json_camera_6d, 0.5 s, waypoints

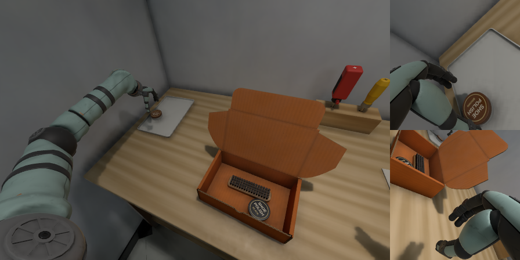R 397 187 296, 4 59 81, -44 -72 54, 35, tips 13 16 104, 17 63 106, 3 63 105. L -197 -117 761, 13 70 70, -27 71 -65, 73, tips 12 4 105, 18 -82 105, 4 -82 105. Base. Head 30 33. Camera 517, -12 -70 -71
{"right": {"position": [0.397, 0.187, 0.296], "rotation": [-0.898, 0.377, -0.226, -0.438, -0.718, 0.542], "gripper": 0.035, "thumb": [0.013, 0.016, 0.104], "index": [0.017, 0.063, 0.106], "middle": [0.003, 0.063, 0.105]}, "left": {"position": [-0.197, -0.117, 0.761], "rotation": [0.955, 0.101, -0.280, -0.267, 0.707, -0.655], "gripper": 0.073, "thumb": [0.012, 0.004, 0.105], "index": [0.018, -0.082, 0.105], "middle": [0.004, -0.082, 0.105]}, "base": [0.000, 0.000, 0.000], "head": [0.525, 0.574]}

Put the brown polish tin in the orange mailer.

{"right": {"position": [0.397, 0.187, 0.296], "rotation": [-0.898, 0.376, -0.227, -0.438, -0.718, 0.541], "gripper": 0.035, "thumb": [0.013, 0.016, 0.104], "index": [0.018, 0.063, 0.106], "middle": [0.003, 0.062, 0.105]}, "left": {"position": [-0.200, -0.122, 0.770], "rotation": [0.978, 0.031, -0.205, -0.164, 0.717, -0.678], "gripper": 0.073, "thumb": [0.012, 0.004, 0.105], "index": [0.018, -0.082, 0.105], "middle": [0.004, -0.082, 0.105]}, "base": [0.000, 0.000, 0.000], "head": [0.524, 0.574]}
